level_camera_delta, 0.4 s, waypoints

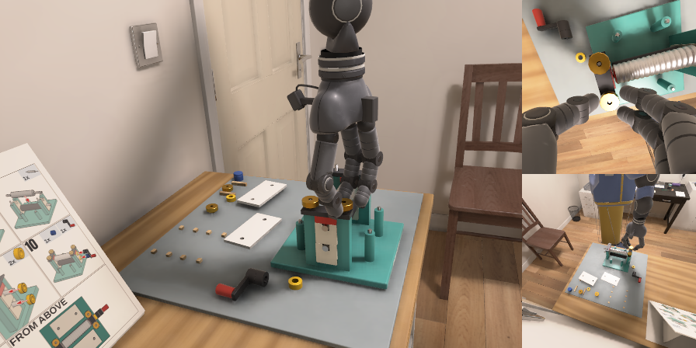R 99 282 563, 1 100 0, 67 0 74, 25, tips 0 -25 177, 15 23 179, -15 22 178. Camera 429, -3 38 92, 100 8 0

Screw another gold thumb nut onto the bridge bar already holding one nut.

R500500500500406501501t500500500i500500500m500499500
